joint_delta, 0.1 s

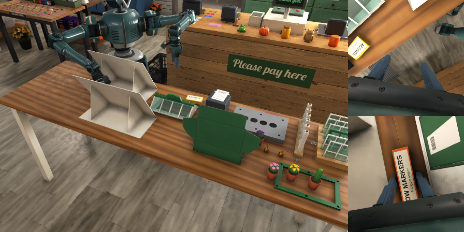R joints 99 46 -118 97 -86 44 1, 529 -182 17, 26 31 -91, 74 -67 -2, 45. L joints 114 47 -109 88 -74 90 -50, 505 269 182, 0 0 -100, -100 -2 0, 69. Torso joints 360. Base. Camera 1995 -169 960, -76 22 -62, 28 96 0

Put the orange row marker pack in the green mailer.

R497503502500503497495497 B500500500
